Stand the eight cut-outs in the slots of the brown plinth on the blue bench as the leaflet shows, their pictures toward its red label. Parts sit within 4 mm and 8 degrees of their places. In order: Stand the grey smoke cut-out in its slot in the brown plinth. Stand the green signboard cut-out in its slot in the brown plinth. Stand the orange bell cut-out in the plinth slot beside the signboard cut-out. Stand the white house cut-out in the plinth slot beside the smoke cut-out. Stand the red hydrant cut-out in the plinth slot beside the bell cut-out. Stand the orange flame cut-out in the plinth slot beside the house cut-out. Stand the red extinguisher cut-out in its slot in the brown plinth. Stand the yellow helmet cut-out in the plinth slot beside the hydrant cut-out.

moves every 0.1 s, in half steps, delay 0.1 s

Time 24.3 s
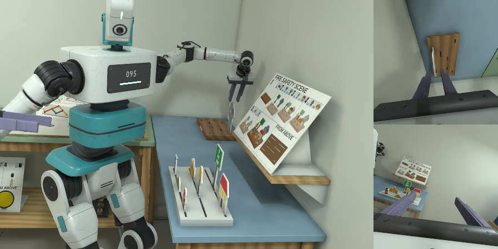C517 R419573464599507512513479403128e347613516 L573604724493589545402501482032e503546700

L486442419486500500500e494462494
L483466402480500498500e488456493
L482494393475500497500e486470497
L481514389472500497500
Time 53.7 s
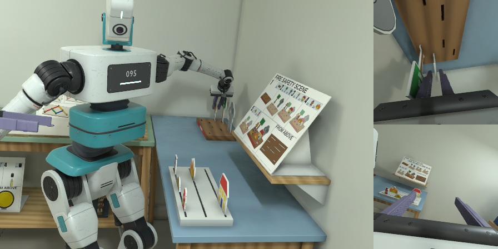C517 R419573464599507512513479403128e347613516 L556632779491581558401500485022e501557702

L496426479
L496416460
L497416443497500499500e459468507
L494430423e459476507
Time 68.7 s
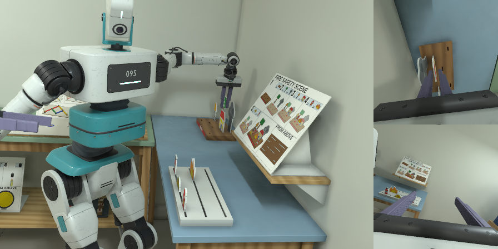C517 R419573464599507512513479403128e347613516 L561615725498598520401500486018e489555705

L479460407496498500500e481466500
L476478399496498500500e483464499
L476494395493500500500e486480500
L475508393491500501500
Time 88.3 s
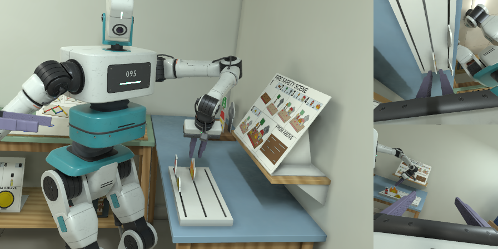C517 R419573464599507512513479403128e347613516 L520630573493587549401500486023e549549608

L498548511
L499554513
L500552512
L501538509497500499500
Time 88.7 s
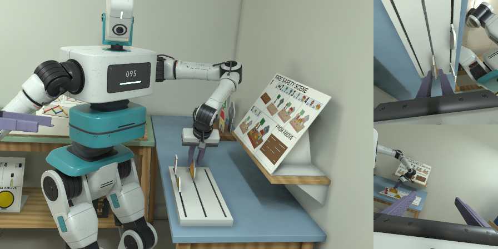C517 R419573464599507512513479403128e347613516 L520639576494587549401500486023e549554608

L500524507
L499512503
hold
hold
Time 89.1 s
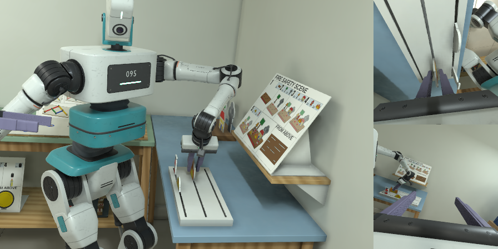C517 R419573464599507512513479403128e347613516 L520645577494587548401500486023e550557609

L500498500500500500477
hold
hold
L500500500
hold
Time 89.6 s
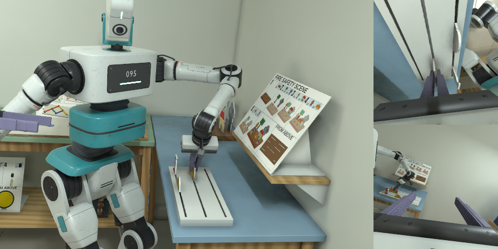C517 R419573464599507512513479403128e347613516 L520645577494587548401501486005e550557609

hold
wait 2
L500490500
L501476502
L503456505
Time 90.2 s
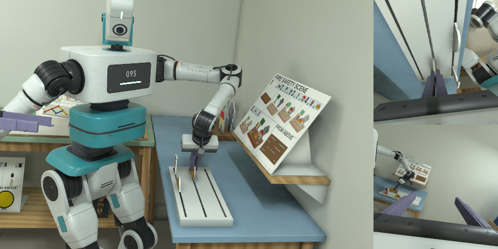C517 R419573464599507512513479403128e347613516 L520644577494587548401501486004e550556609

L506440513
L518436536497500499500
L531444561493500500500
L540460579487500499500
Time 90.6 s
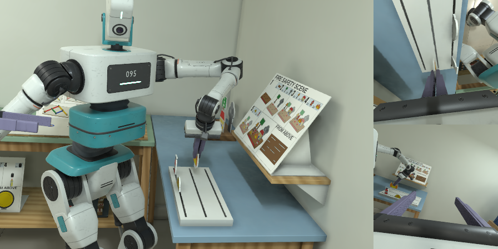C517 R419573464599507512513479403128e347613516 L523631583494589546401501486004e551550616

L546476584482500497500e492484645
L548486586478500495500
L546492587476500496500
L544496591476500496500
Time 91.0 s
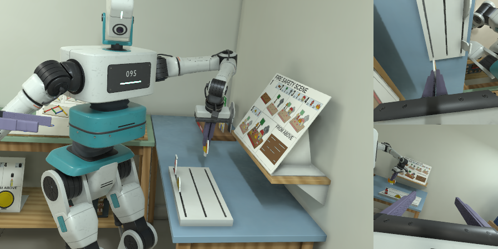C517 R419573464599507512513479403128e347613516 L533626601496595531401501486004e549547648

L542496592476498496500
L537494592481500496500
L534496595486500497500
L530496599492500498500
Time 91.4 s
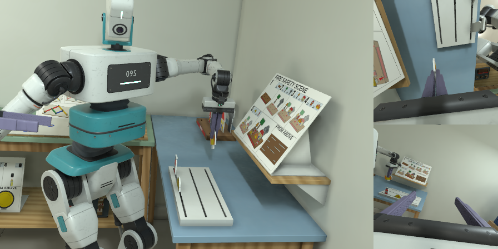C517 R419573464599507512513479403128e347613516 L541625622499599514401501486004e530557683

L523496604497500499500e401554565
L514498605e411540547
L511498607506500501500e421514536
L510496610508500502500e428484532
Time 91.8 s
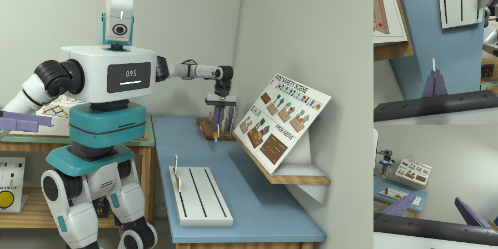C517 R419573464599507512513479403128e347613516 L546624644499600510401500486004e508568698

L509496611510498501500e433464526
L508494609513498501500e445458518
L508494609515500502500e455448515
Re500498500 L509494611515500502500e462450507
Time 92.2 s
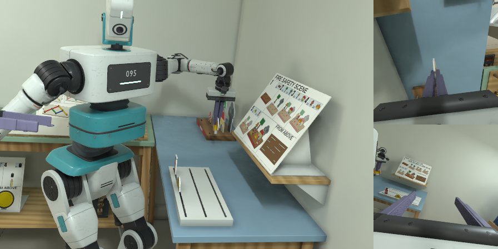C517 R419573464599507512513479403128e347613516 L547623668497599517401500485004e492562704

L509494611517500501500e465468505
L506492610518500503500e472482504
L506492610518500503500e478488502
L509494611518500503500e482488502
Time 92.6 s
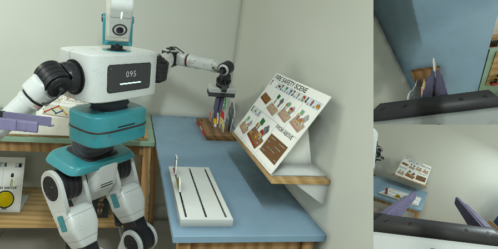C517 R419573464599507512513479403128e347613516 L549622693495596529401500485004e485555706

L508496609520500502500e488486500
L506500610518500503500e493490500
L506504610517500501500e493492500
L507512607514500500500e496498500
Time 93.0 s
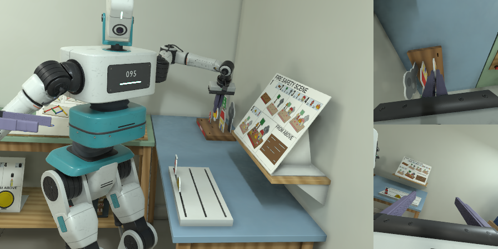C517 R419573464599507512513479403128e347613516 L550621717493591541401499485004e482552706

L507520600513500501500e504498500
L507532586510500501500e509502499
L504544566e512510500
L504550540e507514500
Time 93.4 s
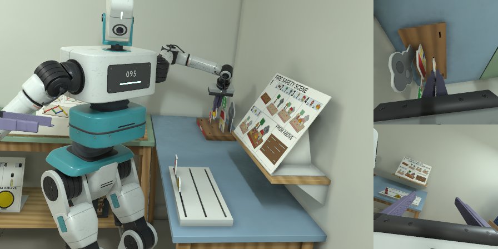C517 R419573464599507512513479403128e347613516 L551627738492587548401499485004e483552706

L503552519502502499500
L502544506
L502530499
L501514497
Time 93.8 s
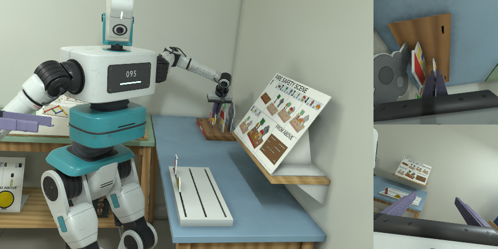C517 R419573464599507512513479403128e347613516 L551637743492587549401499485004e485554706

hold
hold
L500500500
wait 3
L500506500
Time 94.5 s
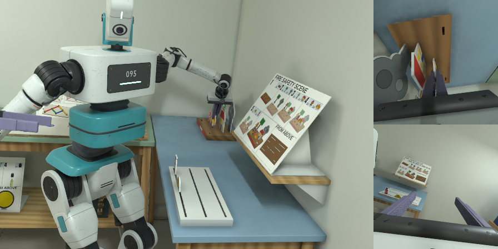C517 R419573464599507512513479403128e347613516 L551638743493587549401500486004e486554705

L500510500
L501510502
L501510502
L500512500
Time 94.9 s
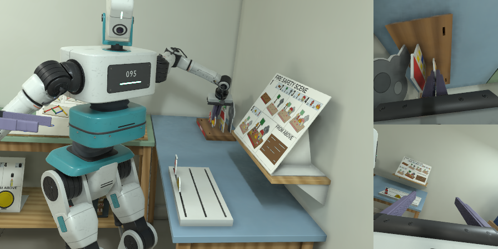C517 R419573464599507512513479403128e347613516 L552640743492587549401500485004e486555705

L499512498
L500510500
L500510500
L500512500
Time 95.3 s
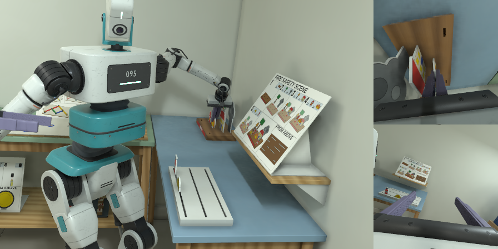C517 R419573464599507512513479403128e347613516 L551642743492587549401500485004e487555705

L502512499e500508500
L500508500
L500504500
hold
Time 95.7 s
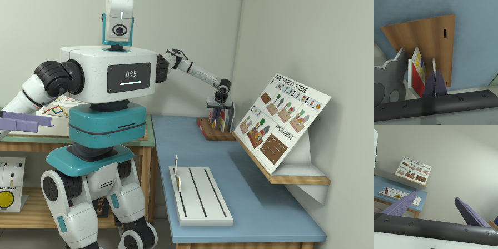C517 R419573464599507512513479403128e347613516 L552644743493587549401500486004e488556705

hold
L500502500500500500514
hold
hold
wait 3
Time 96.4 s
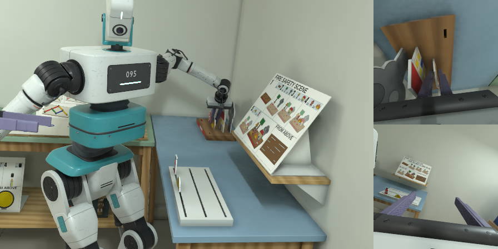C517 R419573464599507512513479403128e347613516 L552644743493587549401500486018e488556705

L500496500
L500486500
L498468494
L500446481
L498432463e478488502
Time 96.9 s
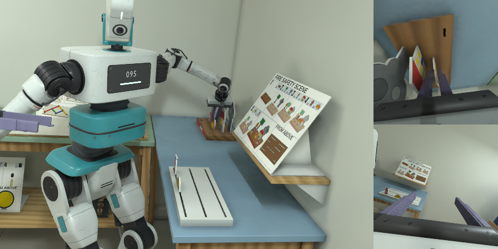C517 R419573464599507512513479403128e347613516 L552641742493587549401500486018e486555705

L495428444497500499500e478490502
L492432427493498500500e479488501
L486442414491498501500e484492501
L482456405488500500504e482500502
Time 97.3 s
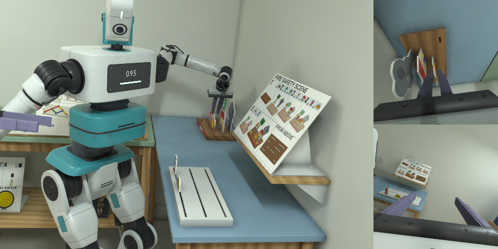C517 R419573464599507512513479403128e347613516 L551625730493588547401500486018e482552706

L480472397486500500500e487500501
L477482394485500498500e493500500
L476490392483498499500e497490499
L477494389481498500500e500486500
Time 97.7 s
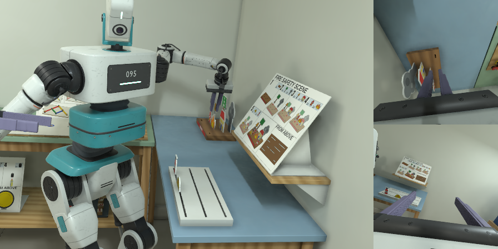C517 R419573464599507512513479403128e347613516 L546618708495592538401501486018e478552706

L479498388480500498500e511500498
L483498388482500497500e518502498
L487498387482500497500e524488497
L490498388483500499500
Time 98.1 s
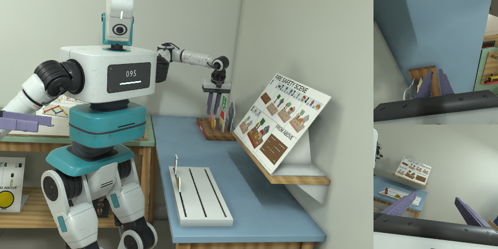C517 R419573464599507512513479403128e347613516 L542617684497596526401501486022e480550706

L495496387483500499500
L500496388486498500500
L506496387488498500500
L512496388490500499500
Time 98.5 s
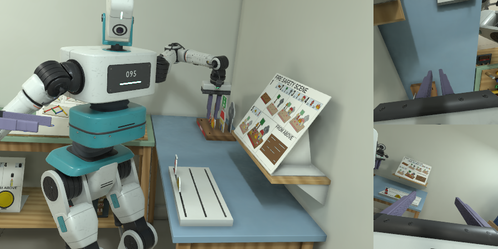C517 R419573464599507512513479403128e347613516 L541616660498599516401501485022e491550704

L514496392
L508496393496500500500
L497496395498500501500
L481496399503500501500
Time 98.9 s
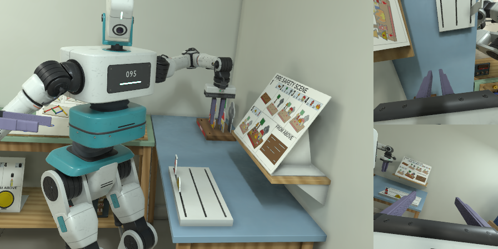C517 R419573464599507512513479403128e347613516 L543615635498599511401500485022e513554696

L465496404508500502500e606530409
Re500498500 L454496409514500503500e601522391
L444498415518502503500e594516372
L436498422521502503500e580502364
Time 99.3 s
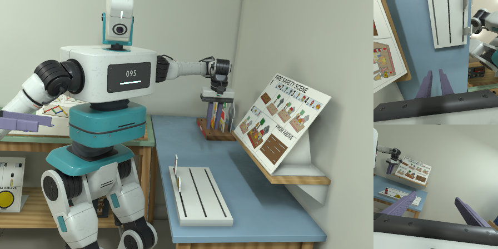C517 R419573464599507512513479403128e347613516 L536614614497598518401500485022e537560676

Re500502500 L428500427522500505500e562480359
Re501502497 L424502430521500503500e543462354
L423506431521500503500e526456355
L424518432519500504500e508452355
